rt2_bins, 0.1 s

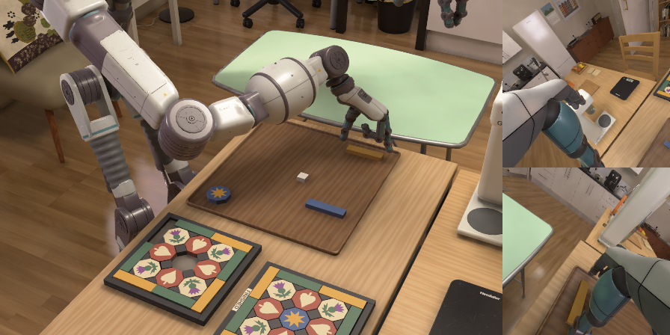R 582 369 50, 1 0 -100, 92 39 0, 77, tips 21 -8 153, 21 123 155, 9 55 93. L 740 326 499, 0 0 -100, -100 0 0, 119, tips 22 14 152, 30 -130 154, 6 -130 154. Camera 1594 -889 1135, -62 52 -59, 65 76 -1

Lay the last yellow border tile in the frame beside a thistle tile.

0 128 128 128 128 128 128 90 128 128 128 128 128 128 128 128 128 128 128 128 128 128 128 0 128 128 128 128 128 128 128 128 128
